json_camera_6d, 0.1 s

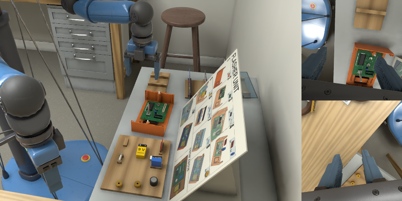R -221 173 652, 3 81 58, -59 -45 67, 40. L -29 -98 1055, 0 78 62, 97 16 -19, 94. Base. Camera 695, 0 -79 -62
{"right": {"position": [-0.221, 0.173, 0.652], "rotation": [-0.806, 0.364, -0.466, -0.590, -0.452, 0.669], "gripper": 0.040}, "left": {"position": [-0.029, -0.098, 1.055], "rotation": [0.251, -0.602, 0.758, 0.968, 0.158, -0.194], "gripper": 0.094}, "base": [0.000, 0.000, 0.000]}

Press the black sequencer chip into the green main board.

{"right": {"position": [-0.221, 0.174, 0.652], "rotation": [-0.807, 0.363, -0.466, -0.590, -0.453, 0.669], "gripper": 0.040}, "left": {"position": [-0.028, -0.098, 1.055], "rotation": [0.250, -0.602, 0.758, 0.968, 0.160, -0.193], "gripper": 0.094}, "base": [0.004, 0.011, 0.012]}
